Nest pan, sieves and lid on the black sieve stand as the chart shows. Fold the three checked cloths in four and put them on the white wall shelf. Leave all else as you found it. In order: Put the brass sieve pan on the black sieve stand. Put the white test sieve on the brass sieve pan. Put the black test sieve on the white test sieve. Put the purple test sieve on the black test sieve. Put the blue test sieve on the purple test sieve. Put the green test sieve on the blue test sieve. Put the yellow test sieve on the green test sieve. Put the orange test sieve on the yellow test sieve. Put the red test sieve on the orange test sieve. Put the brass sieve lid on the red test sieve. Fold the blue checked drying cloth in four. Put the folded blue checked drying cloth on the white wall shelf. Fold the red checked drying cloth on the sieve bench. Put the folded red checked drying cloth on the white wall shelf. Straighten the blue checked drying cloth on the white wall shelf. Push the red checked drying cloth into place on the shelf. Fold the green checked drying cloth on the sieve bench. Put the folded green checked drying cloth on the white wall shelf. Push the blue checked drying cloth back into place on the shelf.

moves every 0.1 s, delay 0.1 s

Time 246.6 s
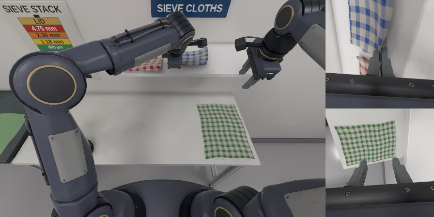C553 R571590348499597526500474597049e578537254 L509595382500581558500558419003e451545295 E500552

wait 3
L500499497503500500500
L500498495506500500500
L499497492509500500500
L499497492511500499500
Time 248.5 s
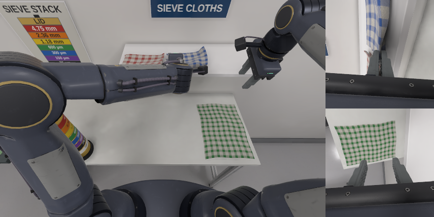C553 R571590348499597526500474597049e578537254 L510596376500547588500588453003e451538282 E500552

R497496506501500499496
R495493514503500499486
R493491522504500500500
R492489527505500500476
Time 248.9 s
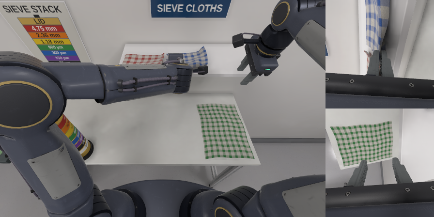C553 R569588354500596530500470596045e576537258 L510596376500547588500588453003e451538282 E500552

R490489529506500500500
R489489530506500500488
R487492528504500500500
R484495527503500501496
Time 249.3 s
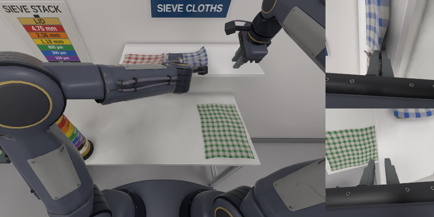C553 R565584366500593536500464593019e574537265 L510596376500547588500588453003e451538282 E500552

R482498526
R481499526501500501495
R480500525501500501500
R480500525501500502500
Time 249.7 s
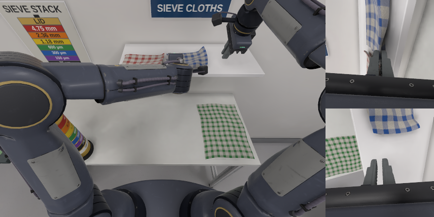C553 R558584377499593537501463593009e569539277 L510596376500547588500588453003e451538282 E500552

R480499526
R480500526501500501491 L499499499
R480500524501500501500
R478500522501500502500
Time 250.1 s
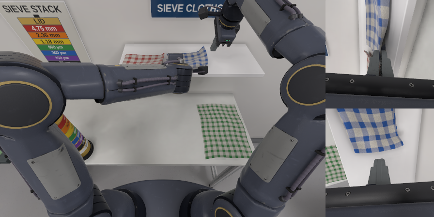C553 R549584389497592538501462593000e563543289 L510596376500547588500588453003e451538281 E500552

R474501516
R471502509499500501500
R468503504
R467504501499500501500
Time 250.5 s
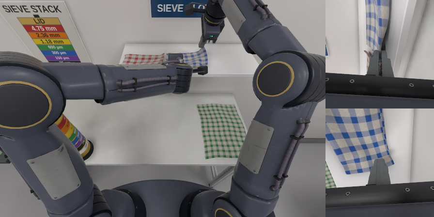C553 R538585396495593537502463593000e557547298 L510596376500547588500588453003e451538281 E500552

R467503498498500501500
R468503498498500501500
R466504499498499501500
R467504499498499501500
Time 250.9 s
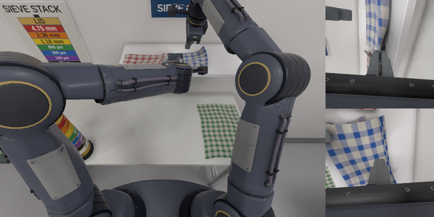C553 R521587396493594534502466594000e548550303 L510596376500547588500588453003e451538281 E500552

R468503499498500501500
R468504499498500501500
R471510498497500501500
R476515498496500500500
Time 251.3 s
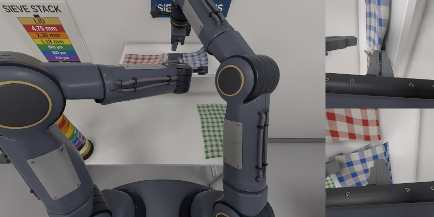C553 R509589396492595531503469595000e542553306 L510596376500547588500588453003e451538281 E500552

R483516498496499500500
R491513498497499500500
R498507498
R500502498
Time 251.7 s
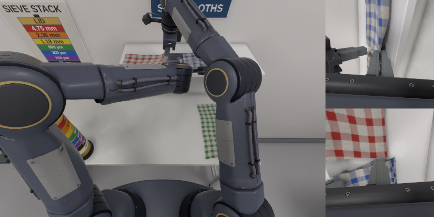C553 R503596395492596526502474597000e537557309 L510596376500547588500588453003e451538281 E500552

hold
hold
R499500499
R499502499
R498503499
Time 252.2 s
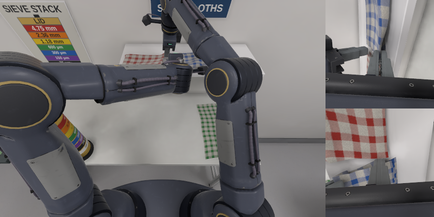C553 R503596395492596526502474597000e537557309 L510596376500547588500588453003e451538281 E500552

R498504498
R499505498500500501500
R500505498
R500504499
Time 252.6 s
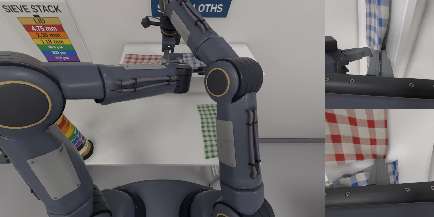C553 R502598395492596526502474597000e538557309 L510596376500547588500588453003e451538281 E500552

R500503499
hold
hold
R500501501
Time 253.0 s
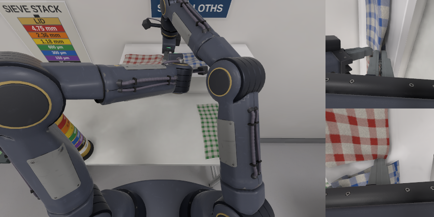C553 R502599395491596526502474597000e538556309 L510596376500547588500588453003e451538281 E500552

R500501503501500499500
R500501505502501499500
R500501506503501500500
R500501507503500500500
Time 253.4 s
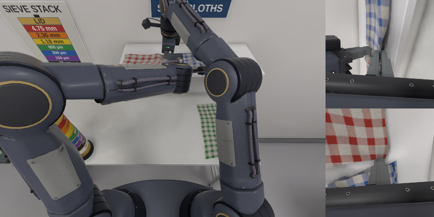C553 R502599397492596528503472596000e537557310 L510596376500547588500588453003e451538282 E500552

R501501507503500500500
R500501507503500500500
R500501506503500500500
R500501507503500500500
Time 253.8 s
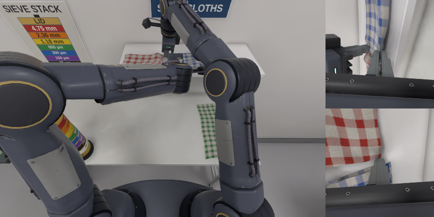C553 R502599400492594532503468595000e537558310 L510596376500547588500588453003e451538282 E500552

R501501507503500500500
R500501505
R500501503501500500500
hold
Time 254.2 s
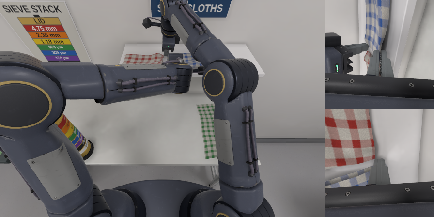C553 R502599403492593535503465594000e537559311 L510596376500547588500588453003e451538282 E500552

hold
hold
L500499498501500500513
hold
hold
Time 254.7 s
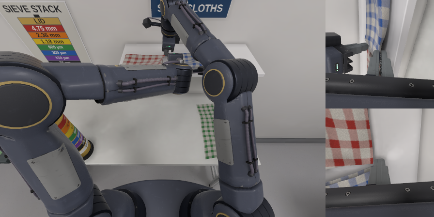C553 R503599403492593535503465594000e537559311 L510596376500547588500588453003e451538281 E500552

hold
hold
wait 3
R499493499501501500500 L500498496
R499484499503501500500 L500496492500500500505
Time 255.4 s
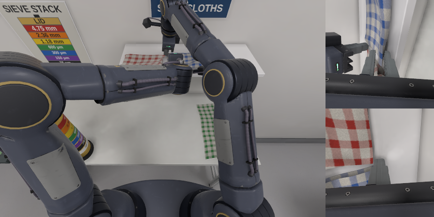C553 R503599403492593535503465593000e537559311 L510596376500547588500588453016e451538281 E500552

R500473498504500500500 L499495488
R505468496504500500510 L499494486500500500509
R517475495503500499506 L499494485
R528485494502500499507 L499495485499500500500
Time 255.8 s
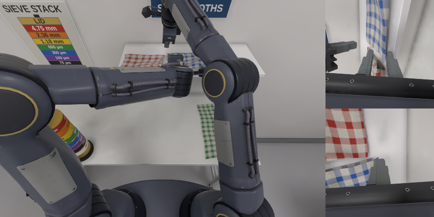C553 R504588403492591541503460591000e536558310 L509594371500547588500588453025e450537279 E500552

R534491494501500499500 L498497487496500500500
R535493493501500499506 L498499489494500500500
R535494493501500499500 L497499490494499500500
R535494492500500498503 L497499489493500500504
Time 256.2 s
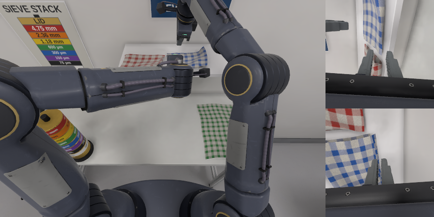C553 R518584401494590542503458591006e544552304 L508593366500552585500585448025e447536276 E500552

R534494492501500498500 L497500488493500500500
R534494493 L496500488493500500506
R535494492501500499500 L497499488493500500500
R533495491500500499506 L497499489494500500506
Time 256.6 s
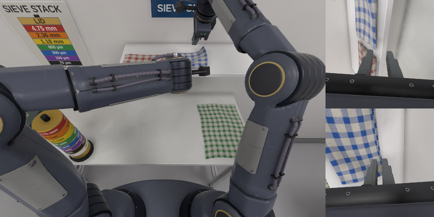C553 R534582398495590543502457590008e553547299 L507593361500561579500579439031e444536274 E500552

R532496486500501498500 L496501488494500500500
R529497481500500498503 L496502488493500500500
R526498476499500499500 L496503489493500500500
R525500474498500499504 L496505491493500500504
